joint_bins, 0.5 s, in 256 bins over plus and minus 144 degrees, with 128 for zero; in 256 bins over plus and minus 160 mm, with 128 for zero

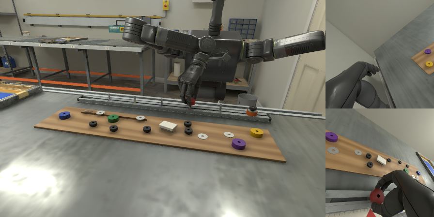R joints 124 24 -101 120 -107 99 -57, 474 -77 50, 0 0 -100, 87 -49 0, 31, tips 15 22 124, 24 68 126, 6 68 125, -10 43 56, -22 42 51. L joints 137 60 -70 85 86 -106 24, 504 383 333, 0 0 -100, -100 0 0, 96, tips 15 12 123, 21 -106 124, 4 -106 125, -13 -107 122, -28 -104 102. Torso joints 133. Base. Camera 1186 -51 337, -89 -17 -42, -20 98 2

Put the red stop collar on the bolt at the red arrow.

127 128 127 128 127 127 129 43 128 128 128 128 128 128 128 128 128 128 128 128 128 128 128 128 128 128 128 128 128 128 255 128 128 128 128 128 128 128 128 128 128 128 128 128 128 128 128 128 128 128
